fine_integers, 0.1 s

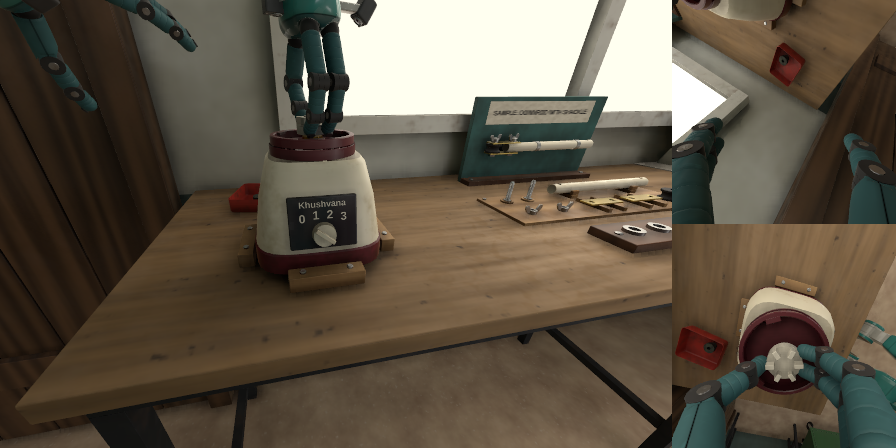R 534 64 176, 0 0 -100, -83 -56 0, 30, tips 0 -25 145, 12 22 147, -12 21 147. L 554 292 236, 74 -10 -67, -35 79 -50, 126, tips 0 75 145, 12 -74 147, -12 -74 146. Base. Head 4 27. Camera 190 7 206, 89 7 -45, 8 -100 0
53396,6387,17579,27713,-14783,-32,2986,0,-2522,14504,1151,2198,14677,-1152,2149,14671,55382,29164,23649,-6993,22371,-4448,12610,0,7542,14540,1152,-7385,14682,-1151,-7432,14627,0,0,0,752,4631

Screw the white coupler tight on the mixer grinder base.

53445,6398,17622,26903,-16212,-33,1234,0,274,13258,1151,60,13836,-1151,154,13820,55393,29172,23641,-6994,22372,-4449,12610,0,7468,14535,1152,-7375,14690,-1151,-7387,14611,-2,13,0,780,4604
